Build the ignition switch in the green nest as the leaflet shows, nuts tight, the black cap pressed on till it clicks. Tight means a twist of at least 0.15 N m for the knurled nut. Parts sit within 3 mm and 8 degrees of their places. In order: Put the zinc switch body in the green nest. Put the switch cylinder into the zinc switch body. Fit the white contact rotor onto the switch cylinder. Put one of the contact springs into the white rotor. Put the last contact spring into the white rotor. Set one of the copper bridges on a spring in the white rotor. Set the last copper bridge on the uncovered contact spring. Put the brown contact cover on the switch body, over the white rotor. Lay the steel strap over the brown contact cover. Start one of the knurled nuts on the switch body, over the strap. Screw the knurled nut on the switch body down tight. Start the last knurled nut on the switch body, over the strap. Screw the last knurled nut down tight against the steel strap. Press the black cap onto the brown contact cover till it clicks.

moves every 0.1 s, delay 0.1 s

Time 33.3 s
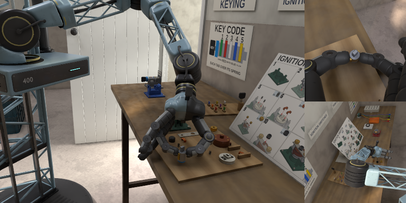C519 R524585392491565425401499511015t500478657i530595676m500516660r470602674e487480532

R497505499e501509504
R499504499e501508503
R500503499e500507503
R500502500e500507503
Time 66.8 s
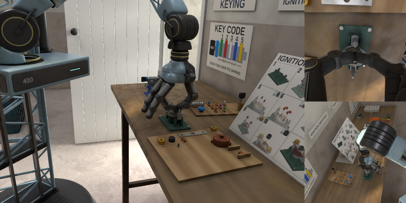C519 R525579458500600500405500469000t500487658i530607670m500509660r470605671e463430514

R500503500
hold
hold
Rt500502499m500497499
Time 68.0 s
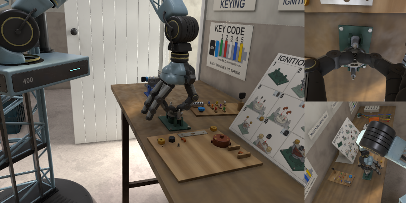C519 R525580458500600500405500469005t500484658i530607670m500512660r470605671e464431514

Rt500497500i500513491r500515490
Rt500501500i500511492r500512491
Rt500501500i500508494r500507494
Rt500501500r500504496
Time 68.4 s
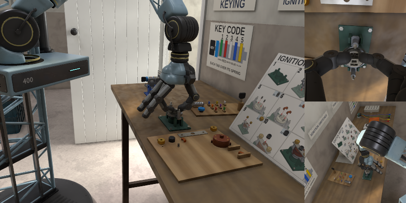C519 R525580458500600500405500469012t500481658i530620661m500516660r470620661e464431514

R500498500r500505496
R500496500i500501499
R500492500r500505496
R499489500r500502498
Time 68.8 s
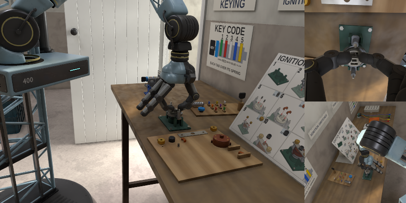C519 R525580458500600500405500469012t500481658i530624657m500516660r470623659e464431514

R499491500
Ri500502498
Rr500502498
hold
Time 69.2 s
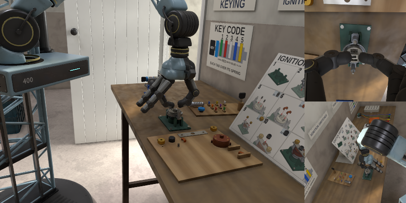C519 R525576458500600500405500469012t500481658i530623659m500516660r470623659e462429515

R500497499
R500486497500499498500
R500473493500498495500
R498467481499497490500
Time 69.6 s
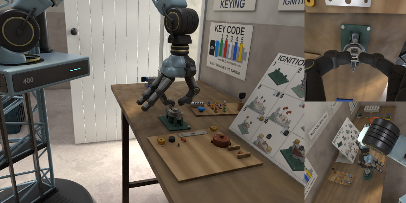C519 R525573457502600500405502468012t500481658i530623659m500516660r470623659e460427514

R498471470498496485500
R498480462496495483500
R498488457495495485500e482476459
R499499452495495492500
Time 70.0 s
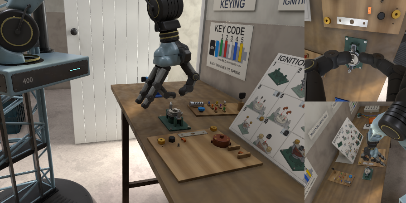C519 R525562444523597496410520461012t500481658i530623659m500516660r470623659e448414502

R500509450496495500500
R502518454498495508500
R503525461501495514500
R503531468503496516500
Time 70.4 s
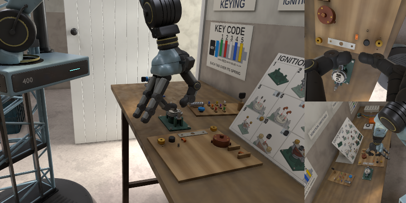C519 R524566424520598494413515454012t500481658i530623659m500516660r470623659e454415490

R502535473503496515500
R500533483503497511500
R500527493502498506500
R500516498e513514499
